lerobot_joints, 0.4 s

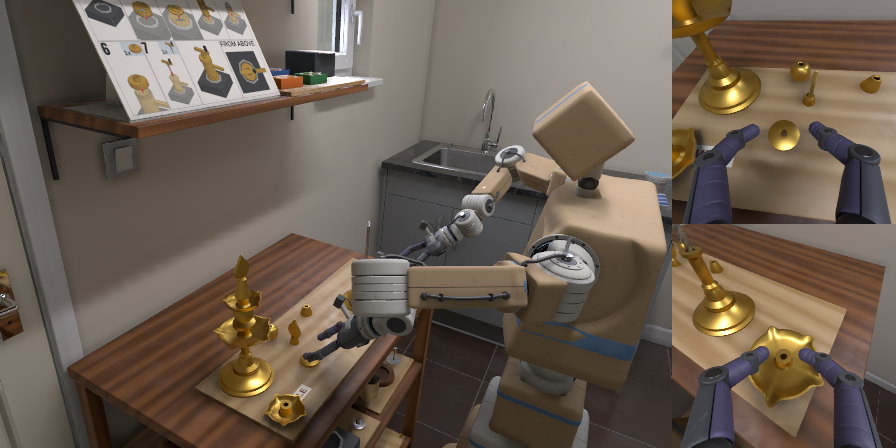R joints 95 48 -126 125 -6 -43 -168, 463 -169 875, 68 39 -62, 50 -87 0, 34, tips 0 -25 146, 0 25 146. L joints 98 42 -125 124 -52 -65 -102, 477 298 864, 78 10 -62, 13 -99 0, 58, tips 0 37 146, 0 -37 147. Torso joints 458. Base. Camera 26 1028 1550, 45 -80 -40, -86 -51 4
{"right_j1.pos": 94.7, "right_j2.pos": 48.1, "right_j3.pos": -126.3, "right_j4.pos": 124.6, "right_j5.pos": -6.0, "right_j6.pos": -42.9, "right_j7.pos": -167.6, "right_grip.pos": 27, "right_thumb_x.pos": 0.0, "right_thumb_y.pos": -25.4, "right_thumb_z.pos": 145.8, "right_index_x.pos": 0.0, "right_index_y.pos": 24.8, "right_index_z.pos": 146.5, "left_j1.pos": 97.5, "left_j2.pos": 42.0, "left_j3.pos": -124.7, "left_j4.pos": 124.0, "left_j5.pos": -52.1, "left_j6.pos": -64.6, "left_j7.pos": -101.7, "left_grip.pos": 46, "left_thumb_x.pos": 0.0, "left_thumb_y.pos": 37.4, "left_thumb_z.pos": 146.2, "left_index_x.pos": 0.0, "left_index_y.pos": -36.8, "left_index_z.pos": 146.8, "t1.pos": 458.0, "forward.pos": 0.0, "left.pos": 0.0, "turn_left.pos": 0.0}

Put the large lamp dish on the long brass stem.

{"right_j1.pos": 89.8, "right_j2.pos": 44.6, "right_j3.pos": -128.5, "right_j4.pos": 118.7, "right_j5.pos": 1.7, "right_j6.pos": -42.0, "right_j7.pos": -172.3, "right_grip.pos": 27, "right_thumb_x.pos": 0.0, "right_thumb_y.pos": -25.5, "right_thumb_z.pos": 145.8, "right_index_x.pos": 0.0, "right_index_y.pos": 24.9, "right_index_z.pos": 146.4, "left_j1.pos": 97.4, "left_j2.pos": 42.0, "left_j3.pos": -124.8, "left_j4.pos": 124.0, "left_j5.pos": -51.7, "left_j6.pos": -64.7, "left_j7.pos": -102.0, "left_grip.pos": 46, "left_thumb_x.pos": 0.0, "left_thumb_y.pos": 37.3, "left_thumb_z.pos": 146.5, "left_index_x.pos": 0.0, "left_index_y.pos": -37.2, "left_index_z.pos": 146.8, "t1.pos": 458.7, "forward.pos": 0.0, "left.pos": 0.1, "turn_left.pos": 0.0}
